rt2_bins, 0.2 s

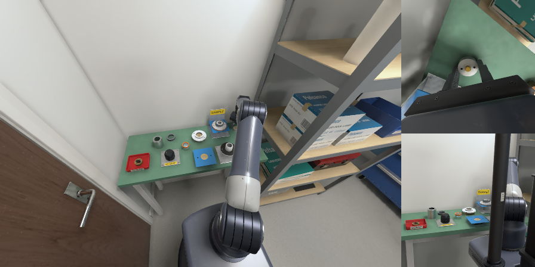R 618 -310 15, 0 0 -100, -73 -69 0, 43. Base. Camera 19 130 692, 66 -19 -72, -28 -96 0

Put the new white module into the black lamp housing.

0 128 128 147 128 128 128 175 128 128 128
